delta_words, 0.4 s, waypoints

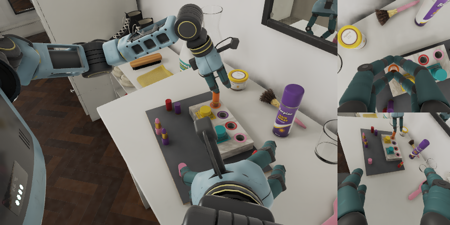R 60 321 199, 17 66 73, 95 -32 6, 112, tips 19 -66 131, 19 66 131, -19 66 131, -19 -66 131. L 113 456 580, 40 92 0, 0 0 -100, 0, tips 19 6 131, 19 -6 132, -19 -7 131, -19 6 131. Camera 572, -7 69 72, 99 10 0

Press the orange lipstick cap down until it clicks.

R near 1 L right 1 down 14 near 1t500495498i500507497m500504498r500495498
